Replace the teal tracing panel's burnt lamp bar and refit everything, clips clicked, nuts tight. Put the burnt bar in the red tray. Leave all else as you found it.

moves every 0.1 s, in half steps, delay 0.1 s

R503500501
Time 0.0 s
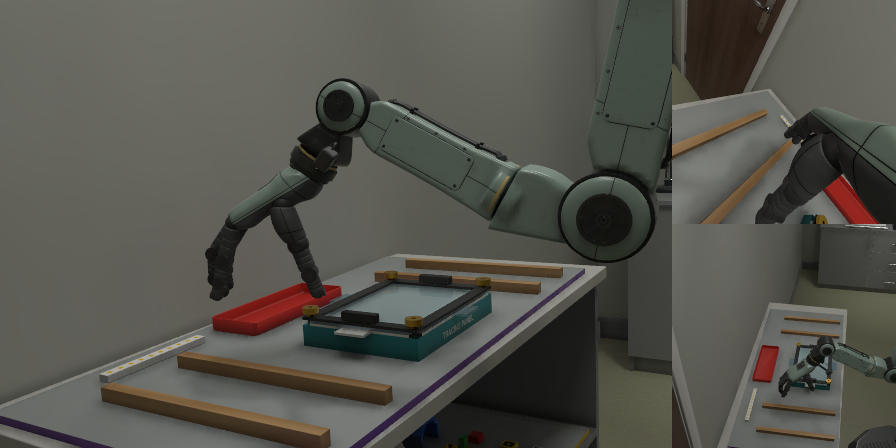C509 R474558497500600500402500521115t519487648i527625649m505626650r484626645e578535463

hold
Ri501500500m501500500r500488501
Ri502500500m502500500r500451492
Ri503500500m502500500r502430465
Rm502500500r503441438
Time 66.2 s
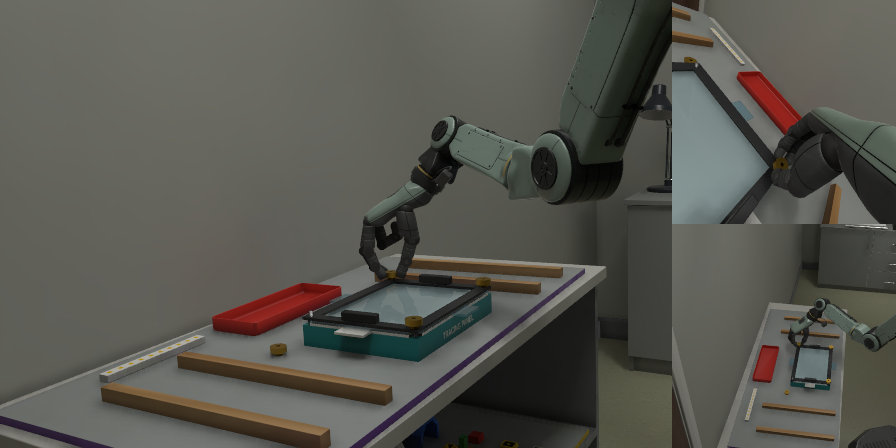C509 R522574590500600501402500518015t520539648i531573650m508573650r486552567e579525504

R497504499497430499500
R499502498499436498500
R499502496499444498500
R499502496497454499500
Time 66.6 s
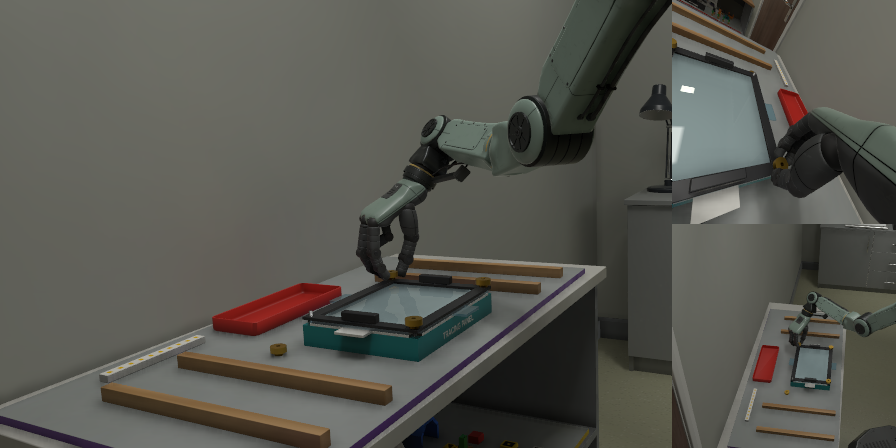C509 R522574590500600501406500467015t520539648i531573650m508573650r486552567e575513520

R499502498497460499500
R499502498499462498500
R499502496502474499500
Rt499514496i499494498
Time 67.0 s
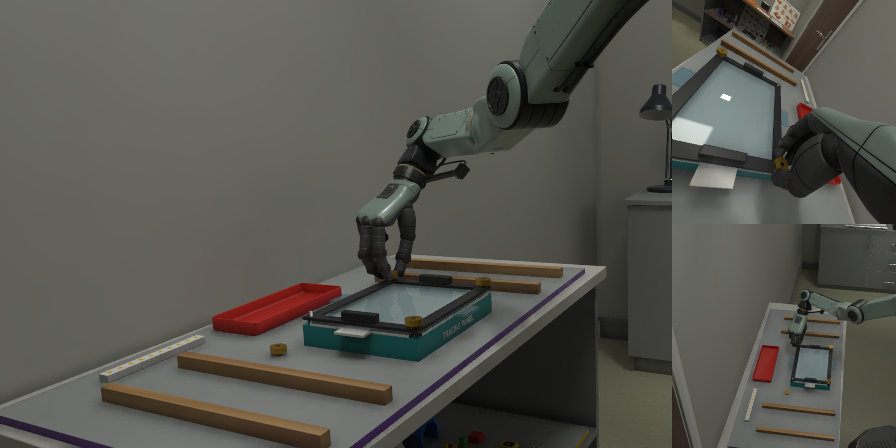C509 R522574590500600500420500440015t520539648i531573650m508573650r486552567e570500531

R499502496499498498500t498511497i499496499m500493497
Rt499513496i499495498
hold
Rt499509498i499497499m500494498
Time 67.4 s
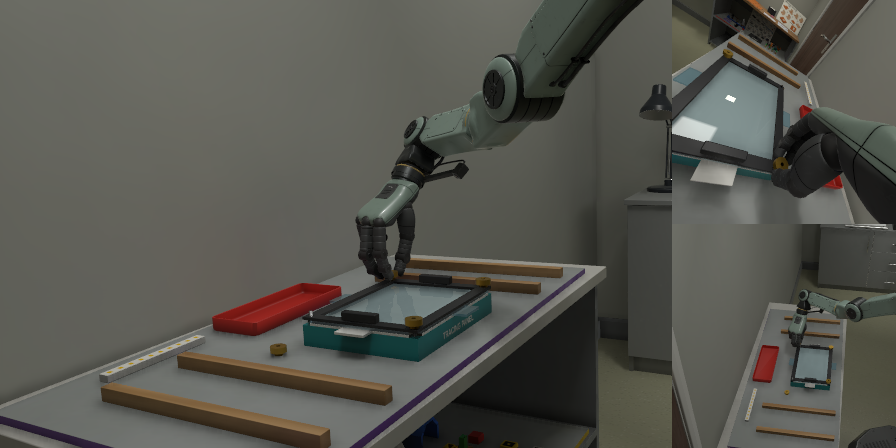C509 R522574590500600500421500439016t520538648i531573649m508573650r486552567e569497533

R499502496500502500500t500504499i500499500m500498499
Rt500499500i500500501m499500500
R499502496500504500500i500501500m500501500
R499502496500508500500t500499500
R499500498502518499500i500501500m501501500
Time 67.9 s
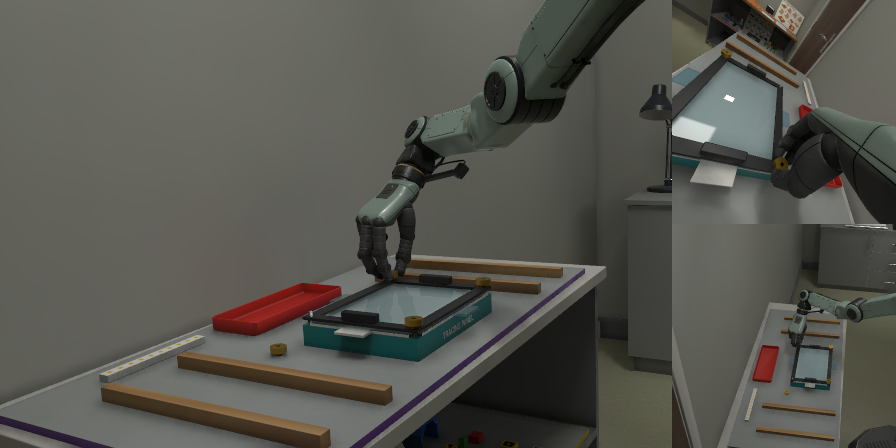C509 R522574590500600500420500440018t520537649i531574650m508575650r486552567e569498532

R499498496502528499500t500498500i500502500m500502500
R499496496500540500500t500494500i500506500m500507500r500499502
R497492497500548500500i500507499m500507499r500499506
R497492497500552500500t500497500i500505500m500504499r500499506
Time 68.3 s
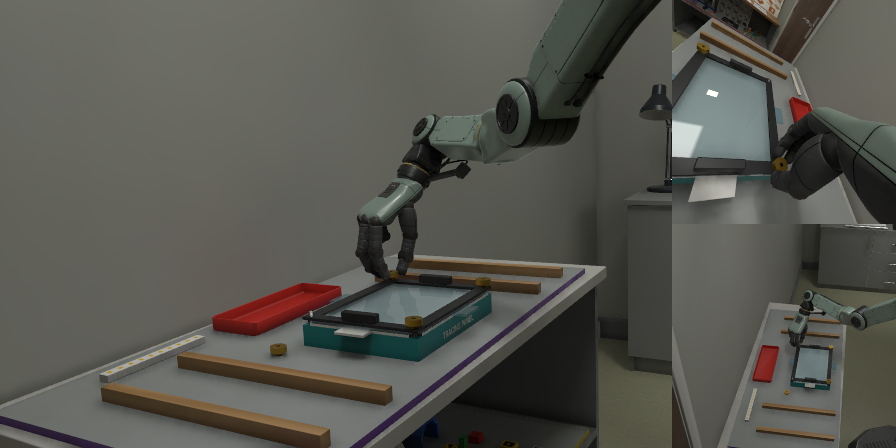C509 R522574590500600500409500458024t519534649i531577650m508578650r486552567e573508525

R497492497500558500500i500501500r501499506
R497492497500566500500r501499506
R497492497500570500500r500498505
R497498497502572499500r500498504
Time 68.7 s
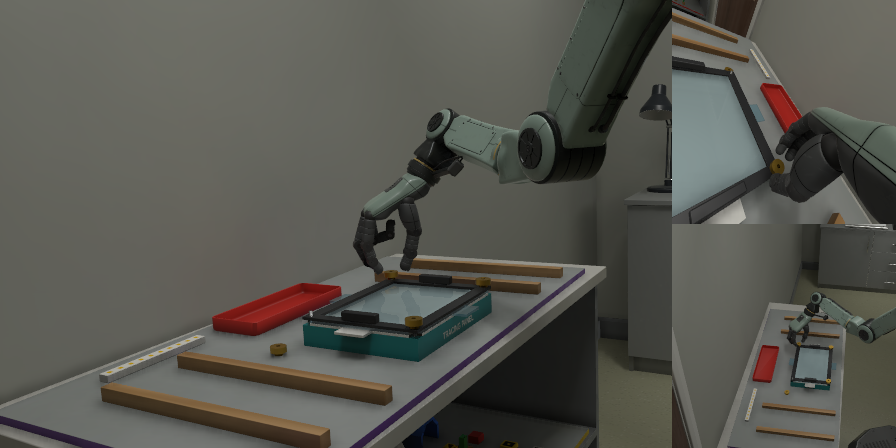C509 R522571590500600499400500502031t519531649i531581650m509582649r487550575e577520512

R497502497502572499500
R497504497502570499500
R495502497502566499500
R495504497502564499500
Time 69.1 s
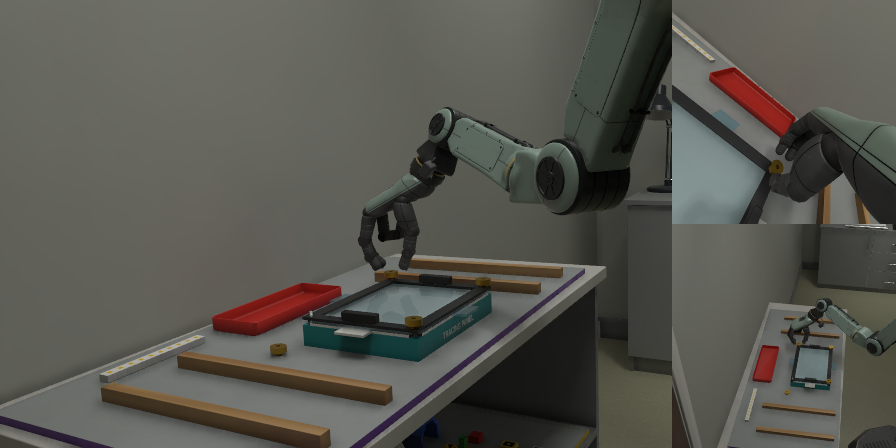C509 R522570590500600500416500554031t519531649i531581650m509582649r487548579e579529498

R495504497502562499500
R497504497499562498500
R497504499499562498500
R496504499501562497500
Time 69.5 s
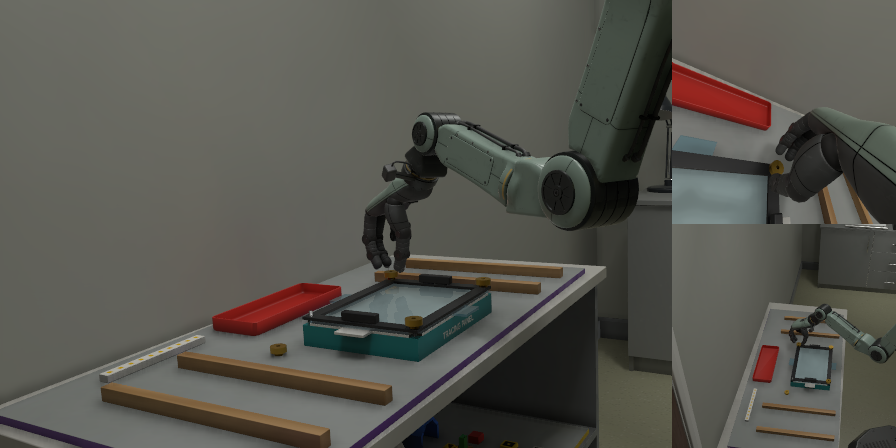C509 R521570590499600499451500587031t519531649i531581650m509582649r487548579e578532490

R496502499501562497500
R496502499501564497500
R496504499499566498500
R496504499499568498500
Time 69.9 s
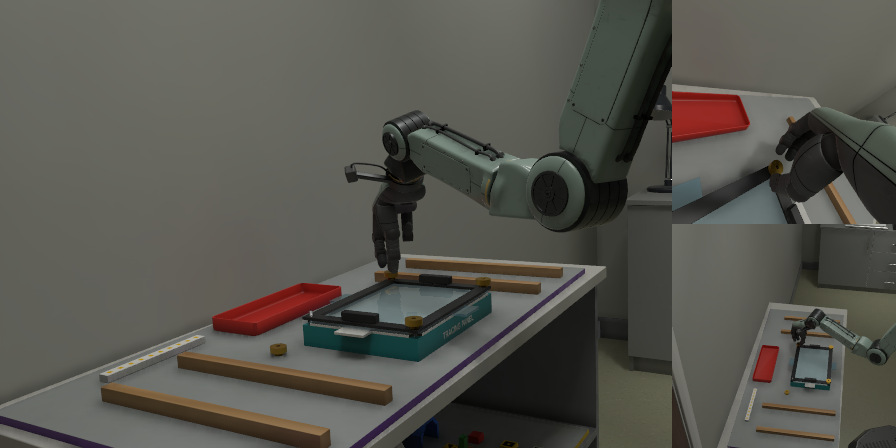C509 R521570590499600500497500600031t519531649i531581650m509582649r487548579e573531488

R496502499499568496500
R496504499499572496500
R496504499499576496500
R496506499499574496500
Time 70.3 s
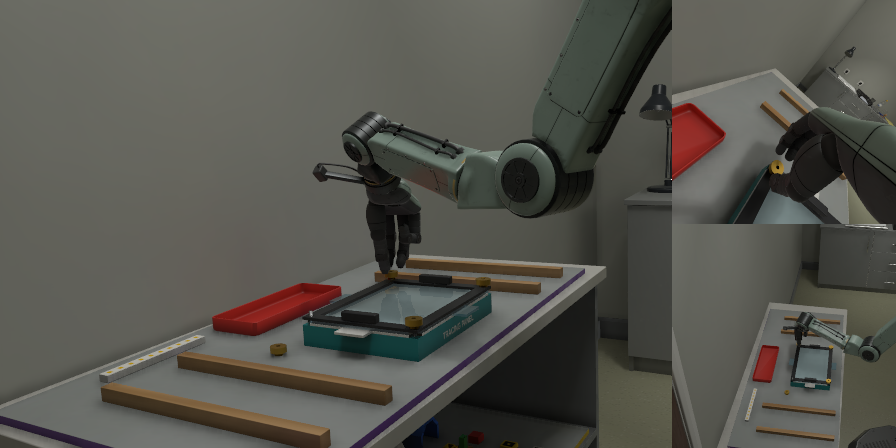C509 R521571590499600500549500587031t519531649i531581650m509582649r487548579e564526494

R496510499499572498500
R497514499497566499500
R497512499497556499500
R497510499497550499500
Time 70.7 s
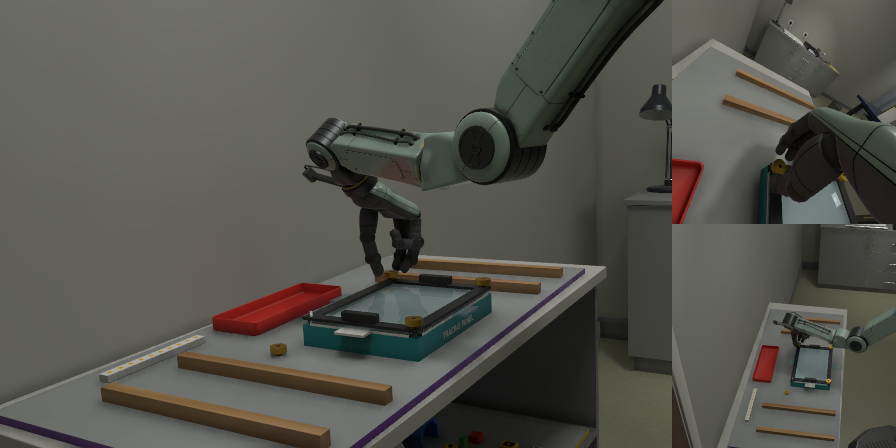C509 R521573590499600501587500549031t519531649i531581650m509582649r487548579e552515505

R497510499499546498500
R499506498499532498500
hold
hold
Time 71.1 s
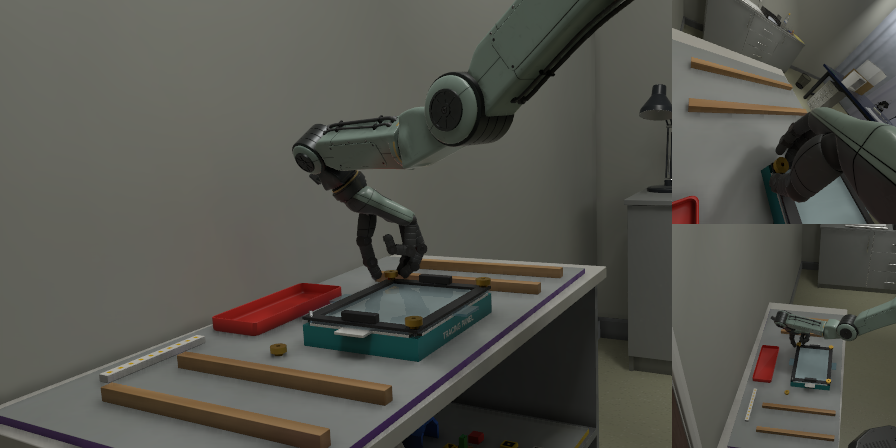C509 R521574590500600500598500519031t519531649i531581650m509582649r487548579e545503514

hold
R497502499500500500500
hold
Rt500502500i500499500m500498500
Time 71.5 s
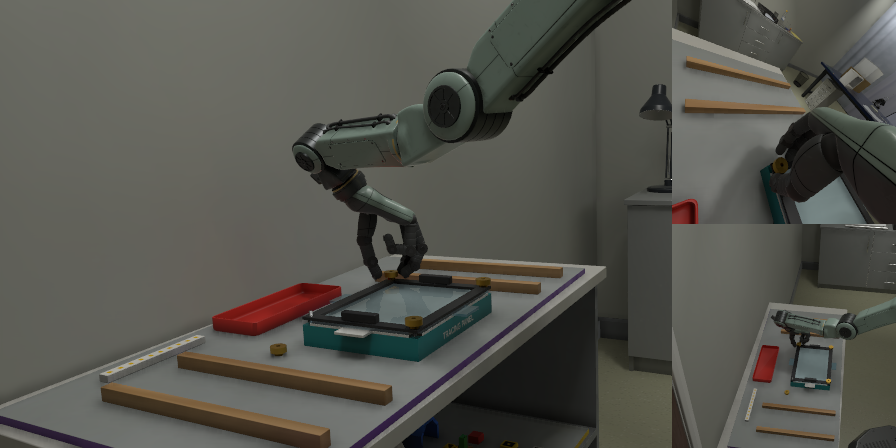C509 R521574590500600500598500518031t519531649i531581650m509582649r487548579e545503514

R497502499500498500500t500504500i500496500m500495500
R499502498500496500500t500504500
R499502498500494500500t500504500i500496500m500496500
R497504499500494500500t500504500i500496500m500496500
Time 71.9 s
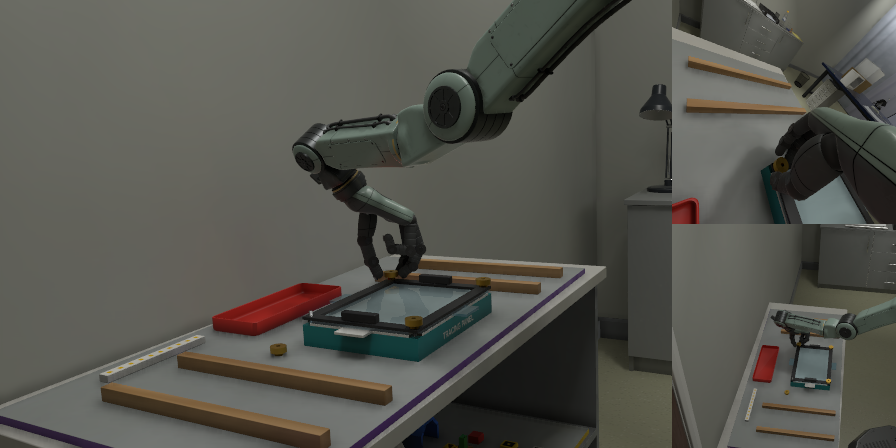C509 R521574590500600500598500519024t520534649i531578650m509578649r487548579e545503514

R497504499500488500500t500499500i500496500m500496500
R497502497500478500500t500501500i499500500m499500500
R497502497500462500500t501508498i499498499m499498499r500500499
R497502497502450499500t501515496i499495498m499495497r500500496
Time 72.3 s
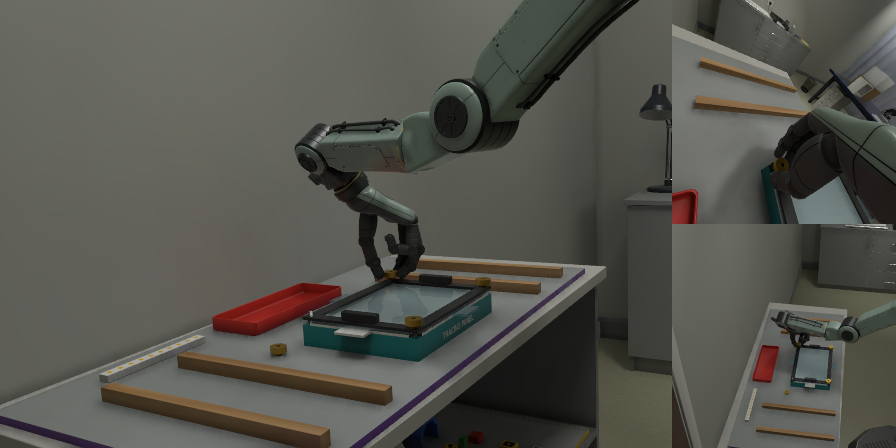C509 R521574590500600500596500529021t520535649i531575650m508575650r487548579e547507511

R499504496502440499500t501517495i499493498m500493497
R499502496500432500500t500515495r500500496
R499502498500426500500i499493498m500493498r500500497
R499502498503424501500t499514496r500500497
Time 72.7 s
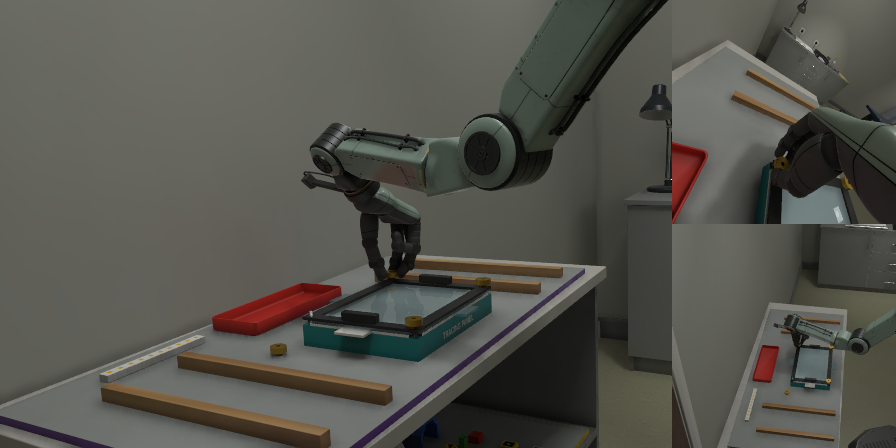C509 R521574590500600499574500568016t521539648i530574649m508574649r487548575e556520500

R499502498503426501500r500501497
R499502498500428500500r500501497
R499502498500430500500
R500502500501434502500r500501497
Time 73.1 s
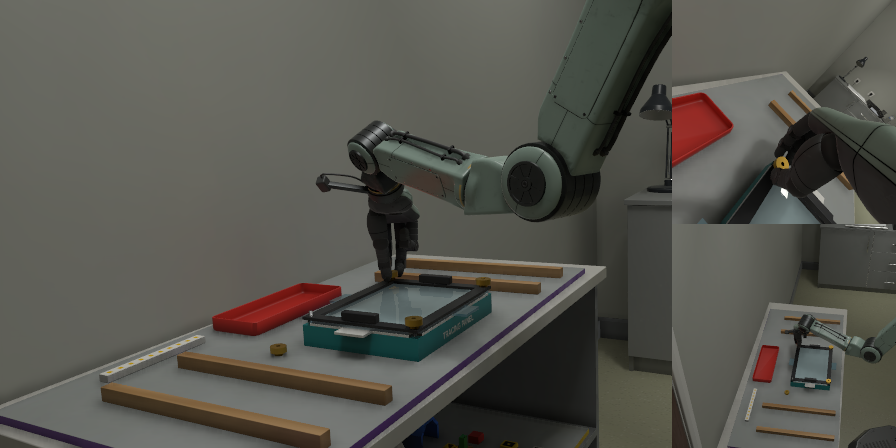C509 R521574590501600499525500597015t521539648i531574649m507574649r487549571e568529491

R500502500501436502500
R497502499501436502500
R497502499501438502500t498514495r500502499
R498502501501440502500
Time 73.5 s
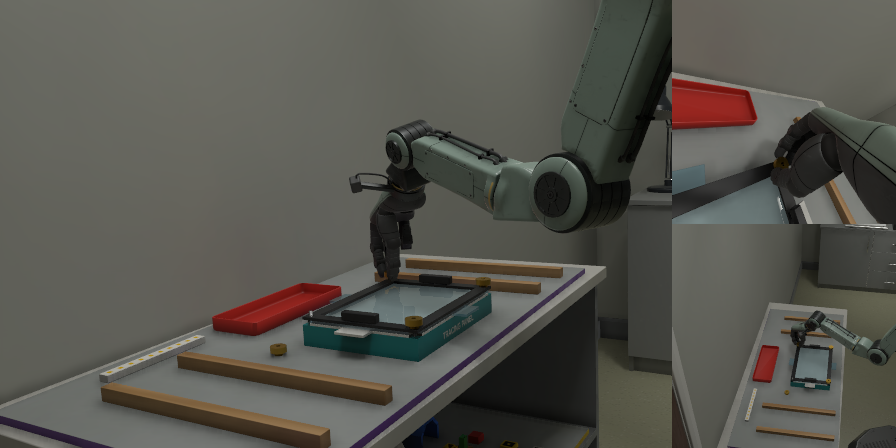C509 R521574590501600500476500597015t521539648i531574649m507574649r487550568e576532488

R498502501501440502500
R498502501499438503500
R498502501498438501500
R498502501498438501500
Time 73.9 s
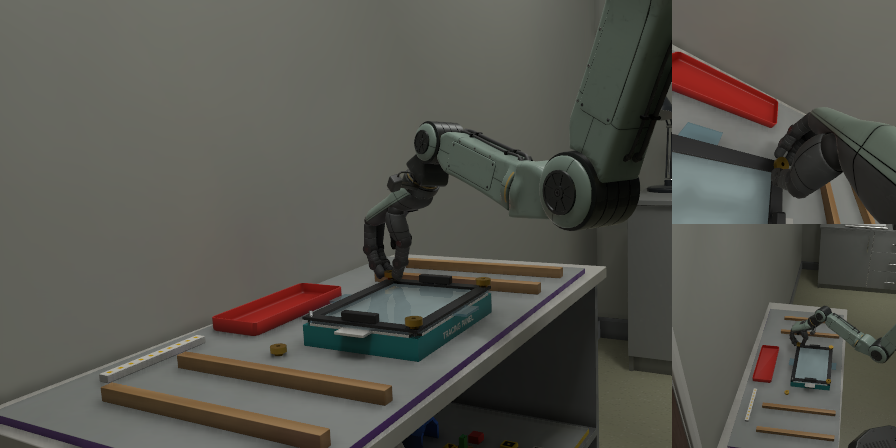C509 R521574590501600501435500576015t521539648i531573649m507574649r487552568e579531491

R498502501498436501500
R498502501498432501500
R498502501498430501500
R498502501498428501500
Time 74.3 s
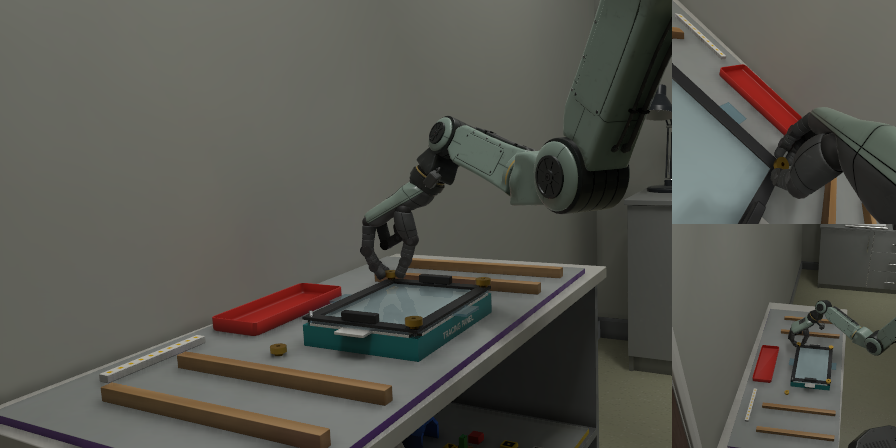C509 R522574590501600501406500535015t521539648i531573649m507573649r487552568e579527502

R497502499498426501500
R497502499498430501500t497514496
R497502499497436499500
R497502499497446499500
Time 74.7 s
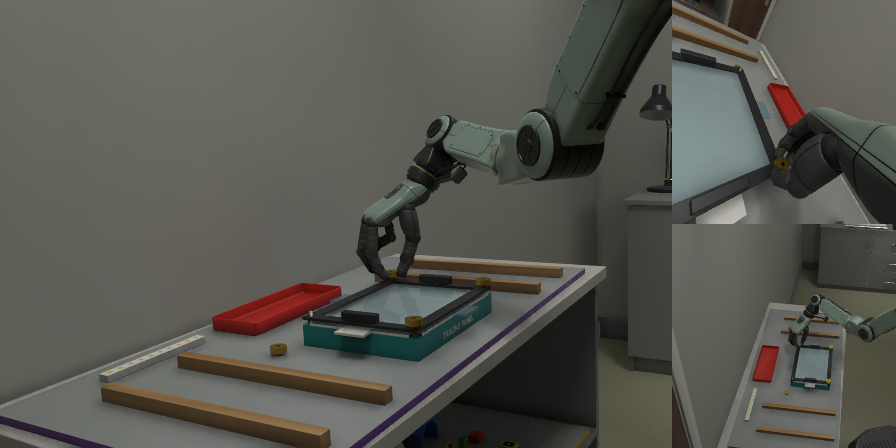C509 R522575590500600501402500482015t521539648i531573649m507573649r487552568e576516517

R497502499497456499500
R497502499497460499500
R497502499499462498500
R497502497499476498500
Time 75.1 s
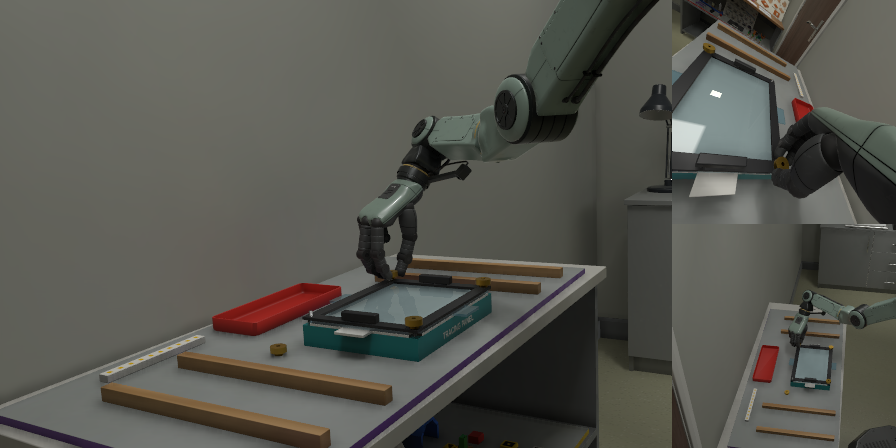C509 R522575590500600500415500448015t520539648i531573649m507573649r487552568e571503529

hold
R497500497
hold
Rt499511497i499495499m500495498
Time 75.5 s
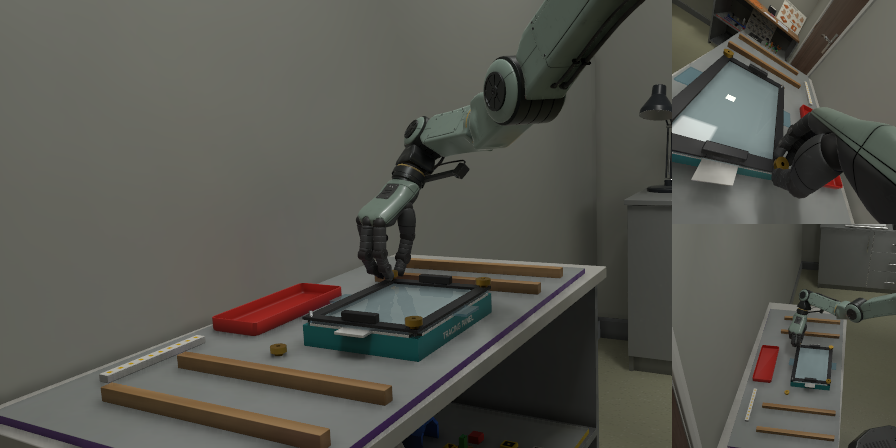C509 R522574590500600500421500439015t520539648i531573649m507573649r487552568e569498532

R497502497500502500500t500504499i500498499m500498499
Rt500499500i500501500m500501500
R497500497500504500500
R497500497500510500500i500501500m500501500
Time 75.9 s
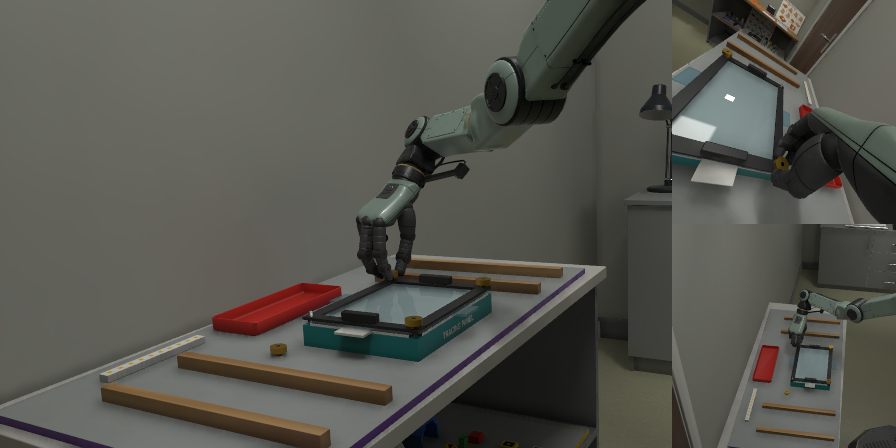C509 R522574590500600500420500439018t520537648i531574649m507574649r487552568e569499532

R499500496500520500500t500500499i500501500m500501500
R499498496499532498500t500498500i500503500m500503500
R499494496500542500500t500496500i500504500m500504500
R499492496500550500500t500496500
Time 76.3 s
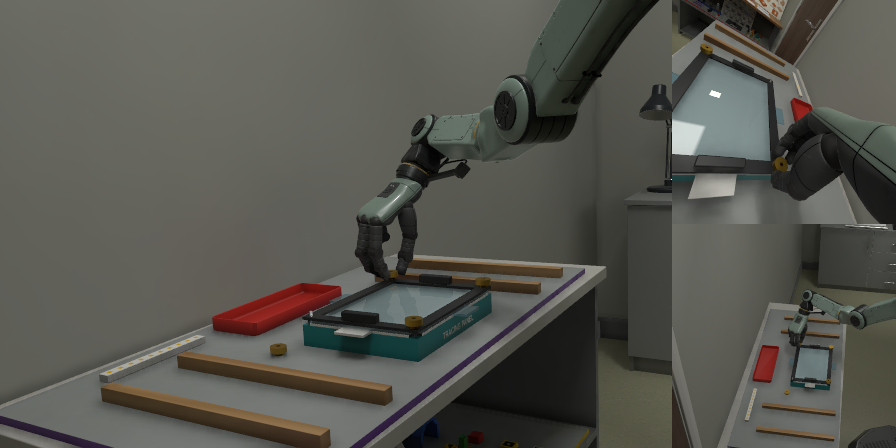C509 R522574590500600500410500456022t520535648i531577649m507576649r487552568e572505527

R499494496500554500500m500503500r500499502
R497494497500560500500t500499500i500501500r500498506
R496492495500566500500t500499501i500501501m501502501r500499506
R496494495500570500500i500502501r500499507
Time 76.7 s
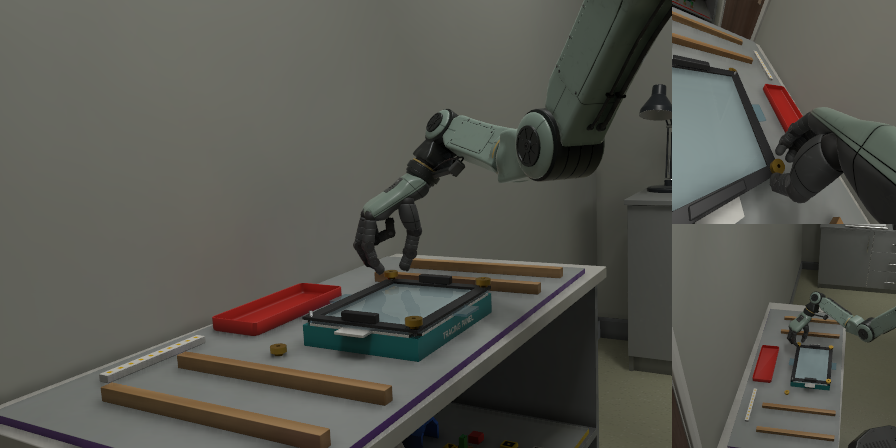C509 R522571590500600500400500498029t519532648i531580649m507580649r487550572e577518515

R497498497502572499500r500499506
R497502497502572499500r500498505
R497504497500568500500
R497504497500566500500
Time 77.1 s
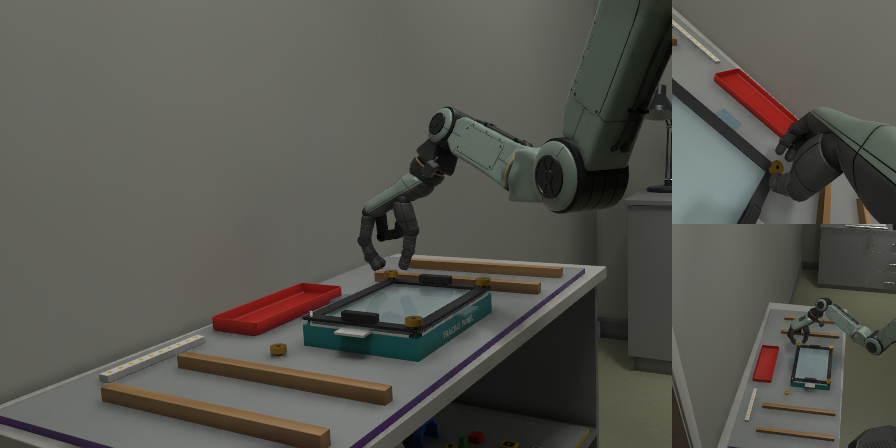C509 R521570590500600499414500550031t519531649i531581650m508581650r487549579e579527500

R497504499502564499500
R496504499501562497500
R495504497501562497500
R495504497501562497500
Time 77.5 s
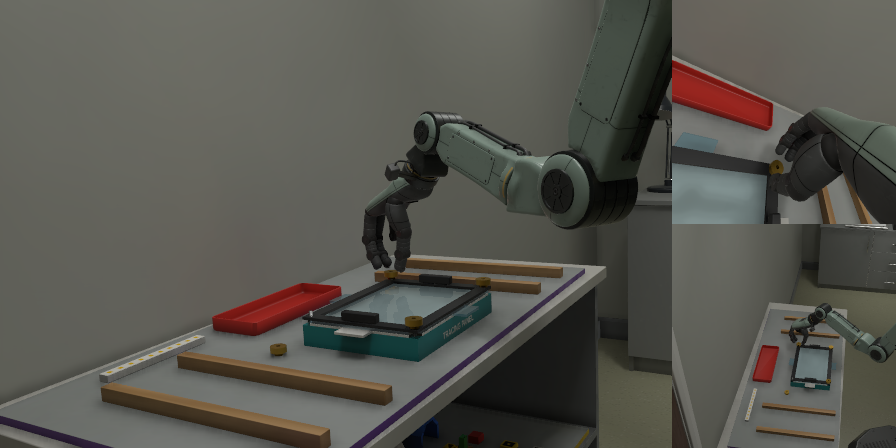C509 R521570590499600499448500585031t519531649i531581650m508581650r487548579e578531491

R497504497501562497500
R496502499501564497500
R496502499499564498500
R496504499499566498500
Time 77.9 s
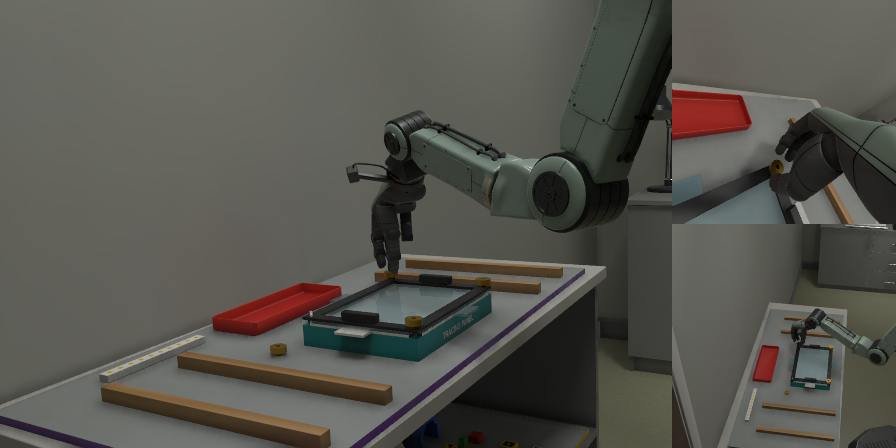C509 R521570590499600500494500600031t519531649i531581650m508581650r487548579e574531488

R497504499499568498500
R496502499499570498500
R496504499499572496500
R497506499499576496500
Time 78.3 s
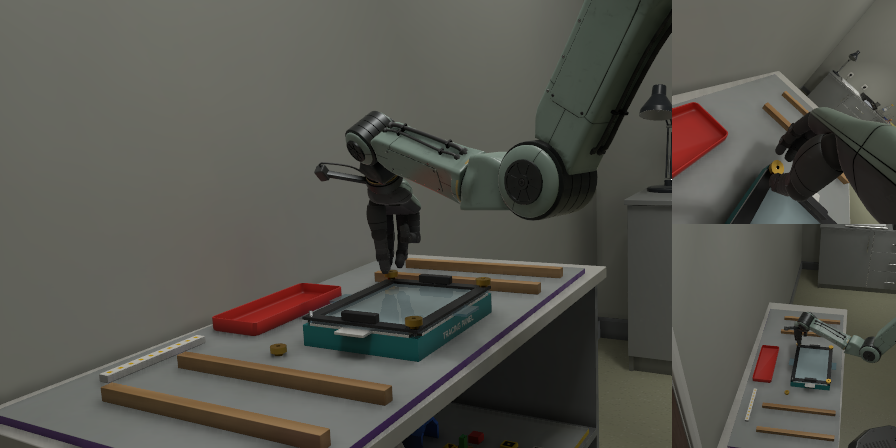C509 R521570590498600501545500589031t519531649i531581650m508581650r487548579e566528492

R497508499497574497500
R498512501497572499500
R497514499499564498500
R497512499499554498500
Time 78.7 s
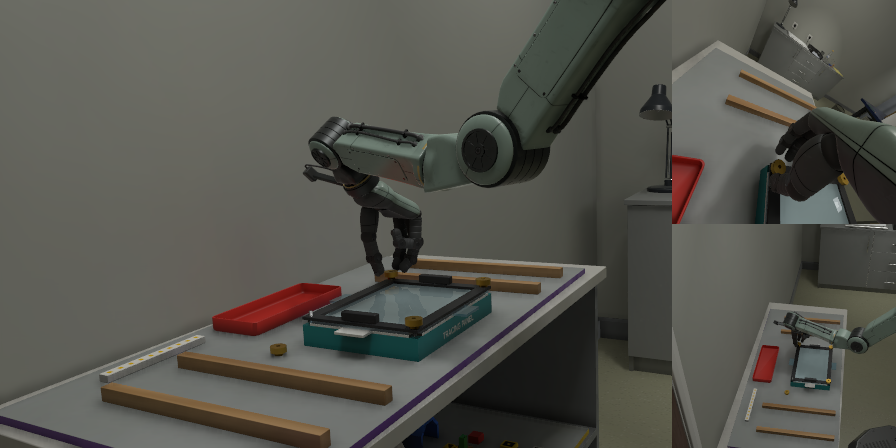C509 R521572590499600501585500552031t519531649i531581650m508581650r487548579e554517502

R497510499497548499500
R497508499497544499500
R497506499497528499500
R497502499500510500500
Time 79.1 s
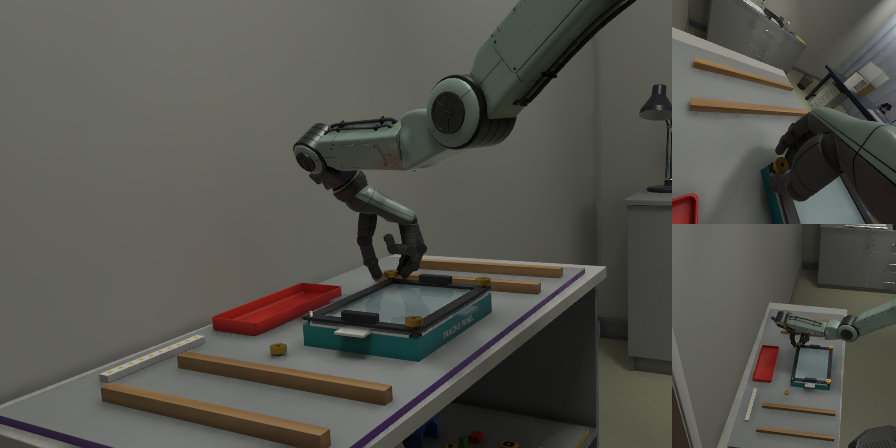C509 R521574590500600500598500520031t519531649i531581650m508581650r487548579e546505513

R499500498500502500500
hold
hold
R497504499
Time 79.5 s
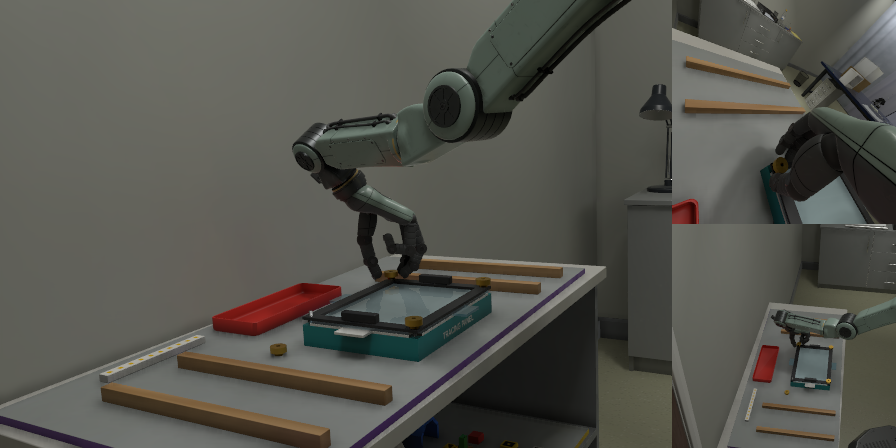C509 R521574590500600500598500518031t519531649i531581650m508581650r487548579e545503514

hold
Rt500504500i500496500m500496500
R497502499500498500500t500506500i500494500m500495500
R497502499500496500500t500506500i500494500m500495500
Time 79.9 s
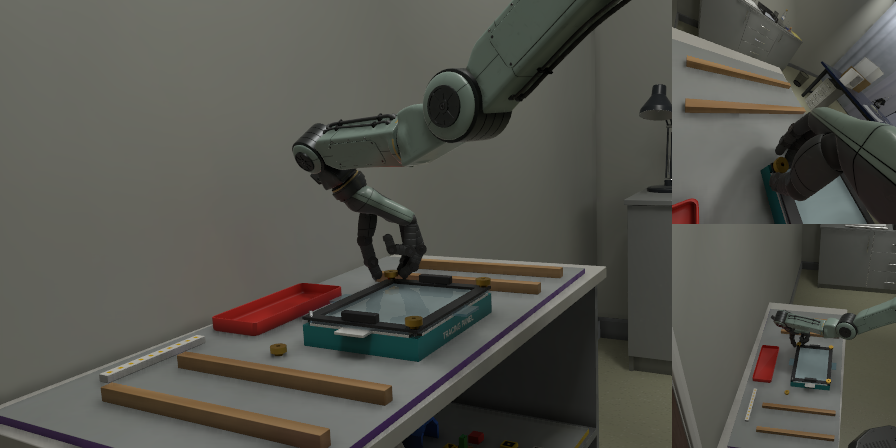C509 R521574590500600500598500518027t519533649i531579650m508579650r487548579e545503514

R499502498500494500500t500505500i500494500m500494500
R497502499500492500500t500504499i499497499m500498499
R497502499500488500500t501510497i499495498m500495498r500501497
R497502497502476499500t501517494i499493497m499493496r500500496
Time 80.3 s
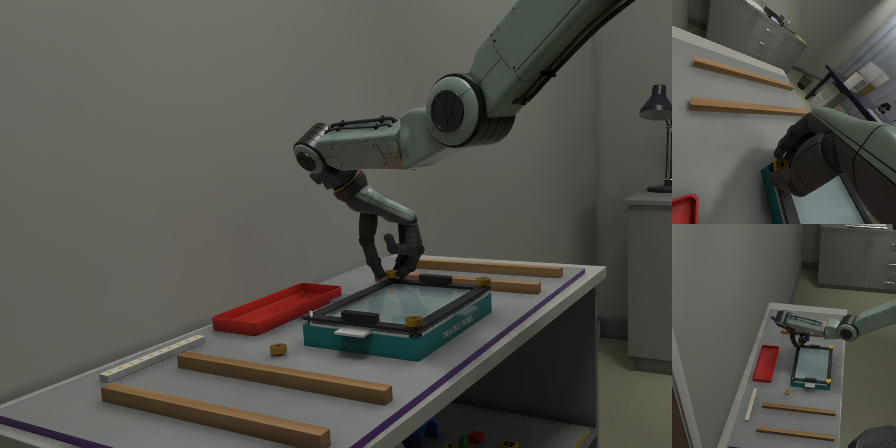C509 R521574590500600500597500523018t520537649i531574650m508576650r487548579e546504513

R497502497502458499500t501515495i499494498
R499502496500448500500t500510497i499496499m500495498r500500497
R499502496500438500500t500511497i499495499m500494498r500500497
R499502498502430499500t500513496i499494498r500500497
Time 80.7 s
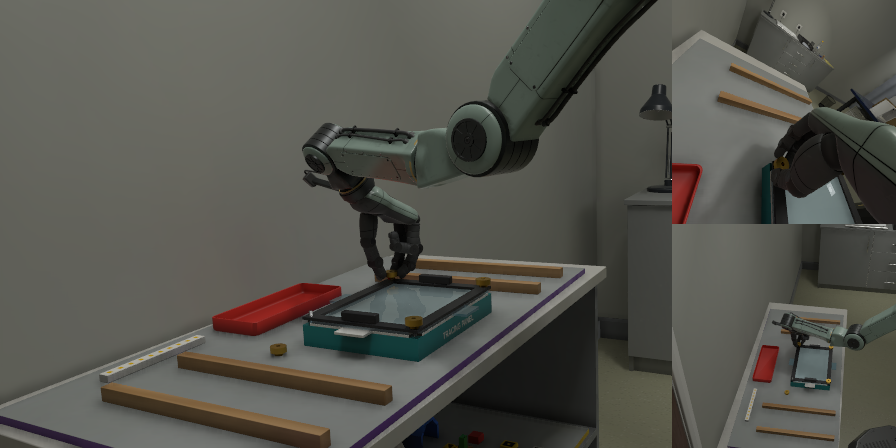C509 R521574590500600499584501554017t520539648i531574650m508575649r487549575e551514506

R499502498502424499500t500515495i499493497m500493497r500501497
R499502496500424500500r500501497
R499502498501426502500i499493498r500501497
R499502498501428502500m499492497r500501497
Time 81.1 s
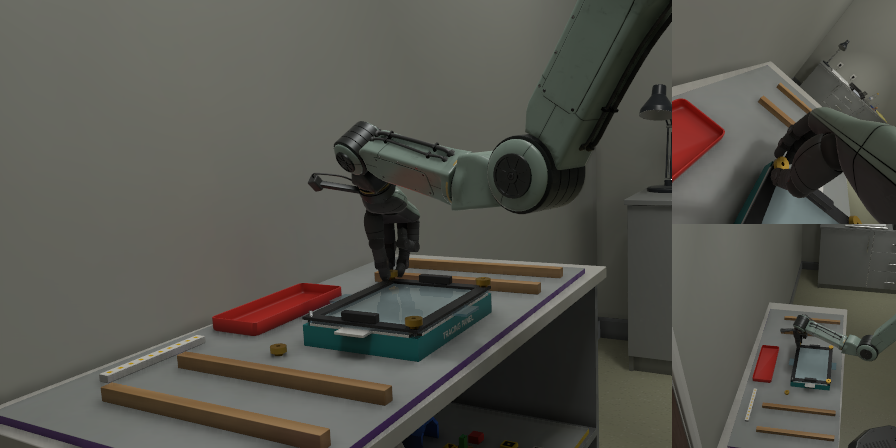C509 R521574590501600499542500591016t521539648i531573649m509575649r487549571e563526494

R499500498503430501500
R499502498501434502500
R499502498501438502500t499515495r500502499
R499502498501438502500
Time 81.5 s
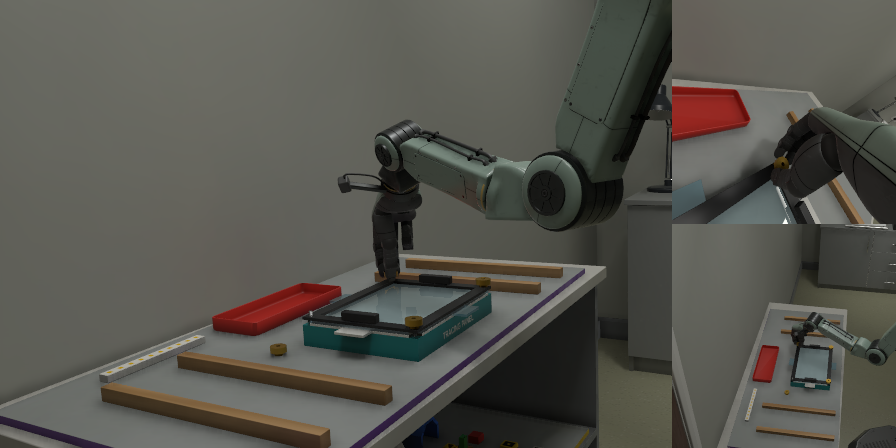C509 R521574590501600500491500600016t520539648i531573650m508575649r487550568e573531488

R500502500501438502500
R500502500499440503500
R500502500498440501500
R498502501500438500500
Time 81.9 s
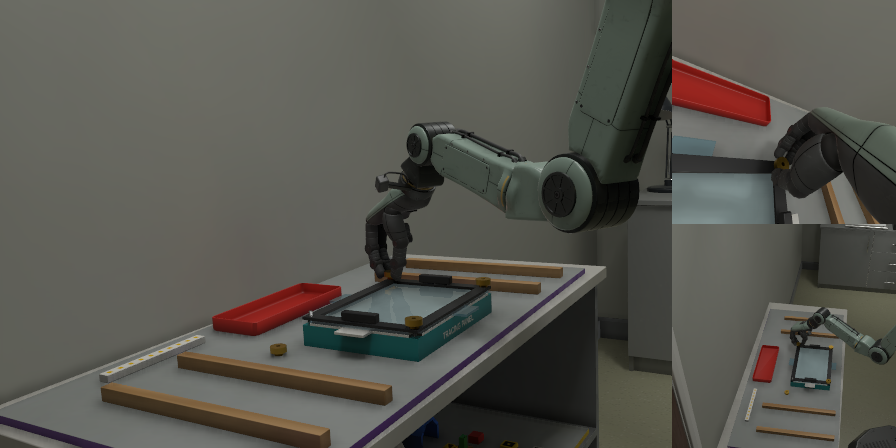C509 R521574590501600500447500585016t520539648i531573649m508575649r487552567e578532489

R498500501499438503500
R500500500499438503500
R498502501498434501500
R498502501498432501500
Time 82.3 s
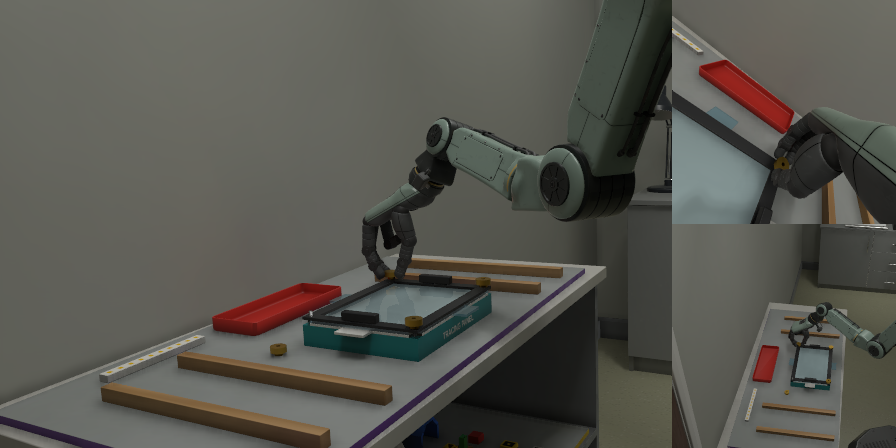C509 R522575590500600501414500551016t520539648i531573649m508575649r487552567e580529496

R498500501498430501500
R498502501498426501500
R498502501498426501500
R498500501498432501500
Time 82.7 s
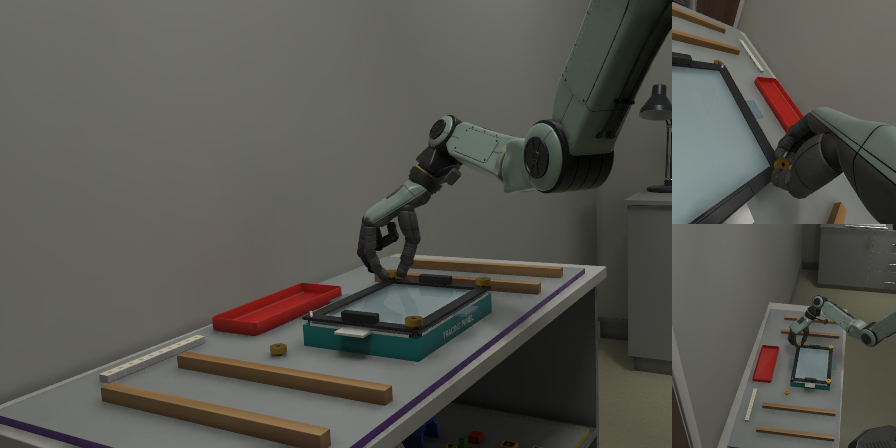C509 R522575590500600501400500498016t520539648i531573649m508575649r487552567e578522510

R498500501497438499500
R497500499497448499500
R496500499497456499500
R496500499497458499500
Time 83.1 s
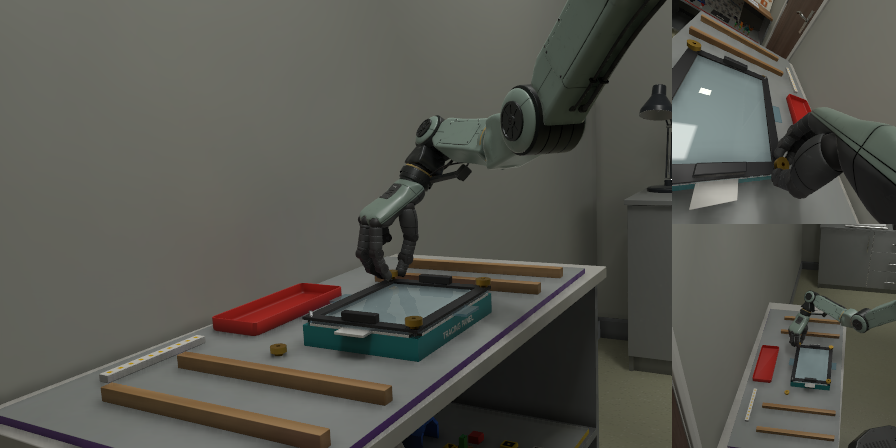C509 R522575590500600501410500456016t520539648i531572649m508575649r487552567e573509524

R497500499498466501500
R497500499500482500500
hold
hold
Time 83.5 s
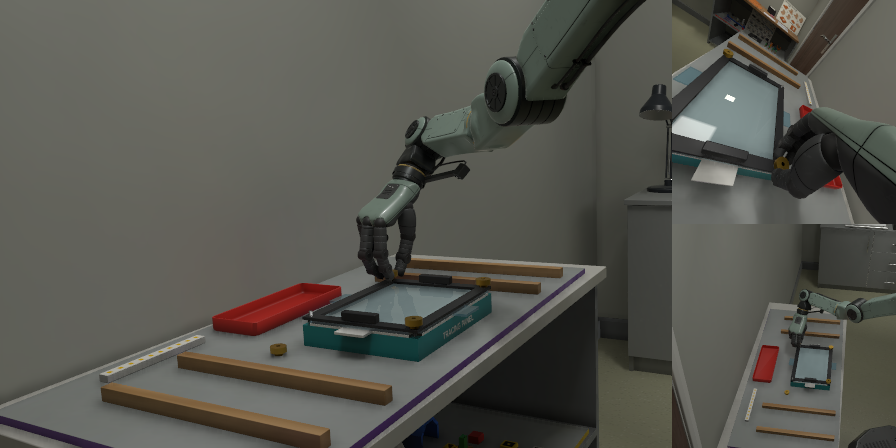C509 R522575590500600500421500438016t520539648i531573649m508575649r487552567e569498532

R499502496500500500500t498515496i499494498
hold
hold
hold
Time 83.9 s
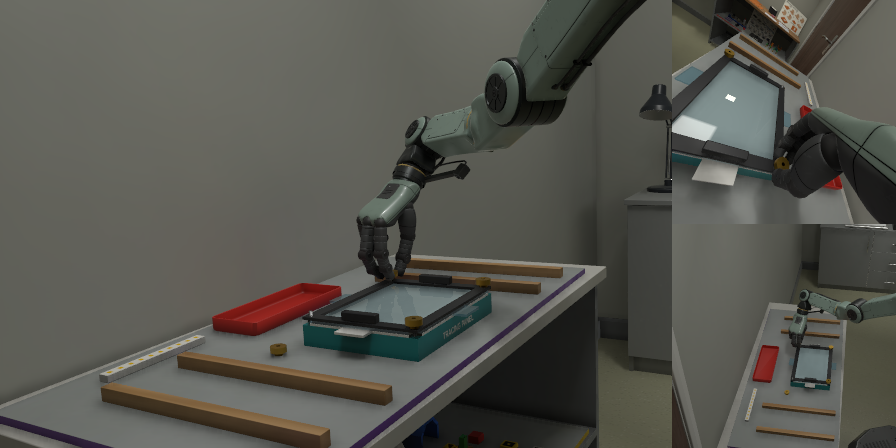C509 R522575590499600501421500438016t519539648i531572649m508575649r487552567e569499532

R497500497499502498500t500511497i499496499m500494498
R496500499499504498500t500503499i500499499m500498499
R496500499499506498500t500499500i500501500m500501500
R497500497500510500500
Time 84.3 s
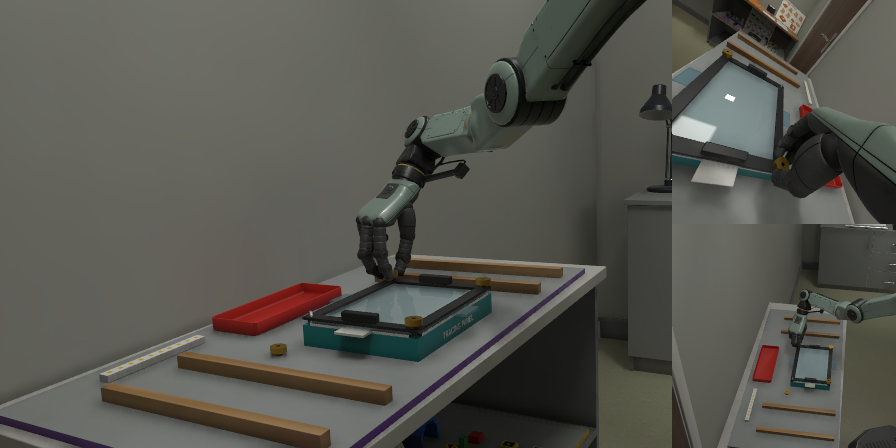C509 R522574590500600500420500440018t519538648i531573649m508576650r487552567e569499532

R497500497500520500500t500499500i500501500m500501500
R497498497500532500500i500501500
R499494496500542500500t500497500i500503500m500503500
R499492496500548500500t500495500i500507500m500504500r500498504
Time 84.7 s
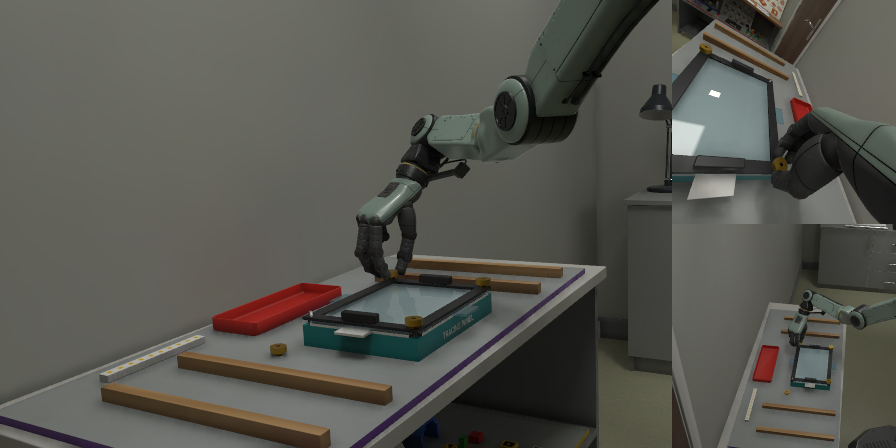C509 R522574590500600500410500456021t519536648i531575649m508577650r487552567e572505527

R499494496500552500500t500495500i500506500r500499506
R497494497500560500500m500502500r500499506
R497492497500568500500r500499506
R496492495500570500500r500498505
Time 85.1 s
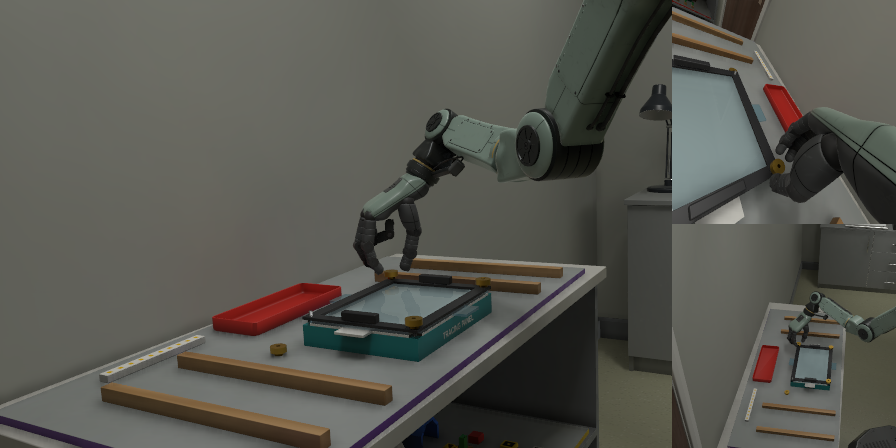C509 R522571590500600500400500498031t519531648i531581649m508581650r487551574e577518515

R496498495502572499500r500498505
R497502497502572499500
R497504497500568500500
R497504499502566499500
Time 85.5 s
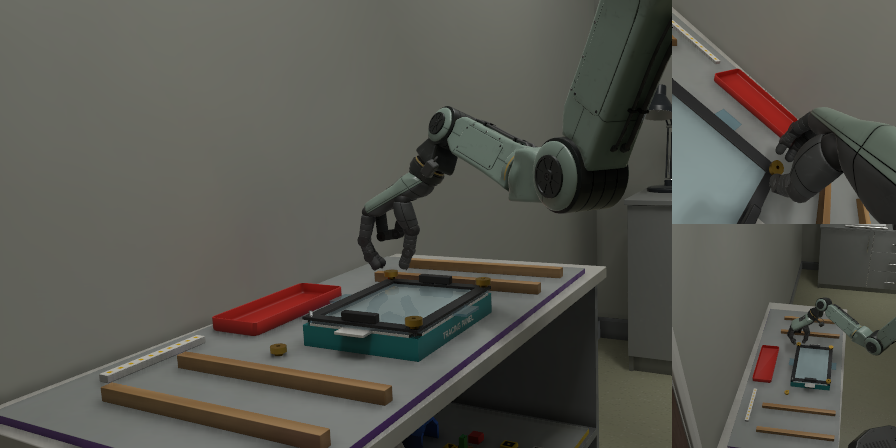C509 R521570590500600499414500550031t519531648i531581649m508581650r487548579e579527500

R496504499502564499500
R495504497502562499500
R497504497501562497500
R497504497499562498500
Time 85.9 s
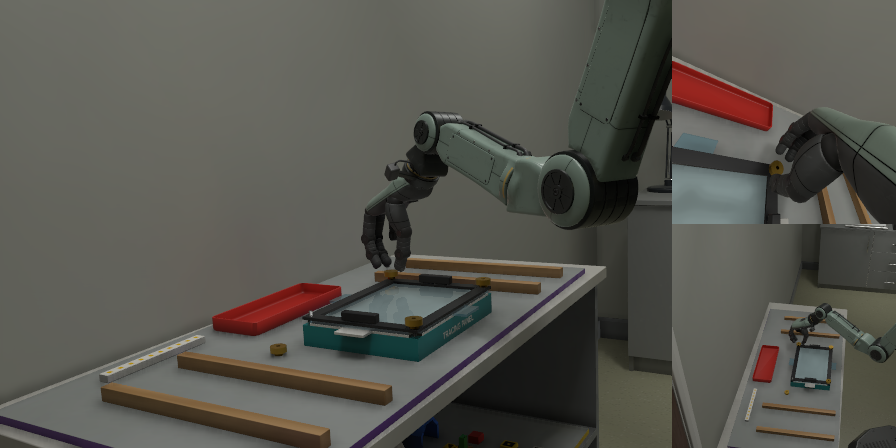C509 R521570590499600500448500585031t519531648i531581649m508581650r487548579e579531491

R496504499499562498500
R496504499501564497500
R496504499501564497500
R496504499499566498500
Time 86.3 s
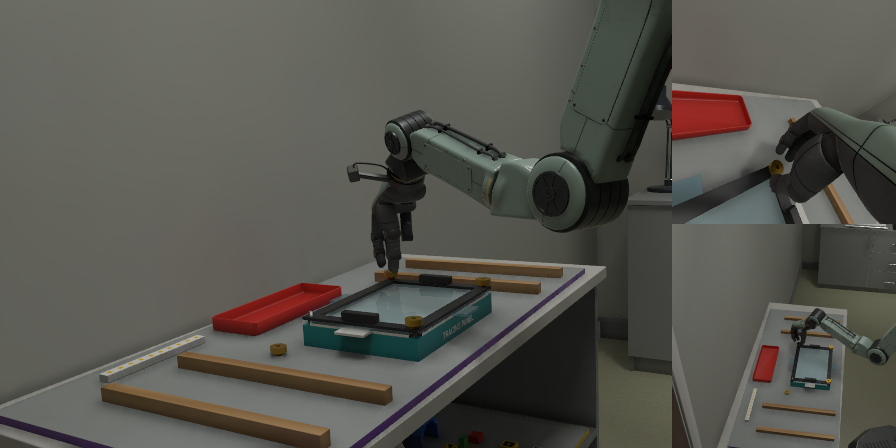C509 R521570590499600500494500600031t519531648i531581649m508581650r487548579e575531488

R496504499499568496500
R496502499499570496500
R496504499499574496500
R497504499499576498500
